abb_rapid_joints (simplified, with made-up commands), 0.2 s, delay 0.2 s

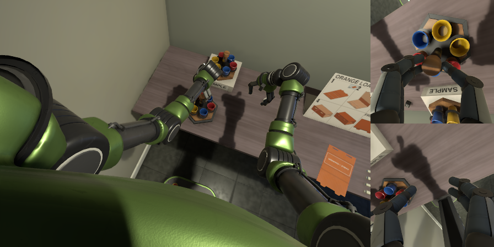R joints 0 25 77 35 -84 118, 650 -160 1061, -1 -2 -100, -43 -90 2, 63, tips 0 -40 145, 12 40 147, -12 39 147. L joints -14 27 60 -28 -81 -100, 617 109 963, -10 -18 -98, 45 87 -21, 32, tips 0 26 146, 12 -23 146, -12 -22 147. Torso joints 834. Base. Camera 91 19 1816, 37 13 -92, 34 -94 0
T_ROB_R: MoveAbsJ [-0.2,25.2,76.8,34.5,-83.7,117.6], v10, fine, tool0;
T_ROB_R: g_MoveTo 62.6;
T_ROB_R: Set_thumb [0.0,-40.2,145.3];
T_ROB_R: Set_index [11.5,39.8,147.0];
T_ROB_R: Set_middle [-11.5,39.3,146.5];
T_ROB_L: MoveAbsJ [-14.2,26.6,59.7,-27.7,-80.7,-99.9], v10, fine, tool0;
T_ROB_L: g_MoveTo 31.7;
T_ROB_L: Set_thumb [0.0,26.1,145.5];
T_ROB_L: Set_index [11.5,-23.1,146.3];
T_ROB_L: Set_middle [-11.5,-22.3,146.7];
Set_torso [834.3];
Set_base [0.0,0.0,0.0];

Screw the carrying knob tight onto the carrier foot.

T_ROB_R: MoveAbsJ [-0.2,25.3,76.8,34.5,-83.7,117.6], v10, fine, tool0;
T_ROB_R: g_MoveTo 63.3;
T_ROB_R: Set_thumb [0.0,-40.5,145.4];
T_ROB_R: Set_index [11.5,40.3,146.2];
T_ROB_R: Set_middle [-11.5,39.6,146.6];
T_ROB_L: MoveAbsJ [-13.7,30.1,53.9,-22.8,-100.0,-55.9], v150, fine, tool0;
T_ROB_L: g_MoveTo 42.4;
T_ROB_L: Set_thumb [0.0,30.9,145.6];
T_ROB_L: Set_index [11.5,-28.1,146.3];
T_ROB_L: Set_middle [-11.5,-29.0,146.7];
Set_base [0.1,0.0,0.0];
